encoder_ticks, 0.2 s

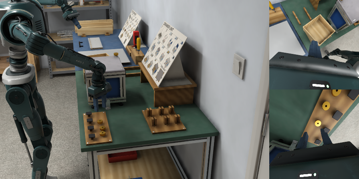R joints 92 72 -122 91 90 -60 68, 413 -455 911, 0 0 -100, -76 -66 0, 44. L joints 74 108 -71 134 108 -51 -17, 356 322 1147, 49 -42 -76, -65 -76 1, 0. Torso joints 504. Base. Camera 318 -1897 1641, 17 90 -41, 98 -19 -2
3089,2867,660,3082,3073,1369,2819,44,2890,3273,1243,3574,3271,1471,1853,0,504,0,0,2048

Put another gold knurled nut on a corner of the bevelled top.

3036,2871,678,3043,3078,1402,2733,44,2900,3272,1230,3574,3266,1473,1852,1,506,0,0,2048
